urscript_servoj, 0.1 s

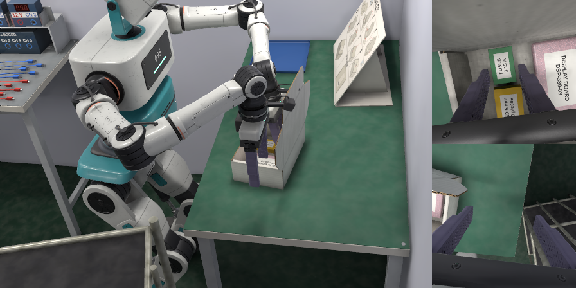R joints 101 46 -84 86 -83 104 -140, 506 -273 190, 0 0 -100, 3 -100 0, 100. L joints 89 19 -97 92 -102 76 -111, 505 28 27, 20 -6 -98, -11 -99 3, 47. Torso joints 303. Base. Camera 814 -1303 1118, -29 73 -61, 95 28 -12
servoj([1.7573, 0.8051, -1.4634, 1.5036, -1.4513, 1.8169, -2.4497]) # right
rq_move(56) # right
servoj([1.5554, 0.3282, -1.6998, 1.6129, -1.7768, 1.3277, -1.9310]) # left
rq_move(161) # left
set_torso([0.303])
set_base([0.000, 0.000, 0.0000])

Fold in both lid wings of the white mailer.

servoj([1.6167, 0.3345, -1.6555, 1.6243, -1.7147, 1.3880, -1.9433]) # left
set_base([0.000, 0.000, -0.0001])
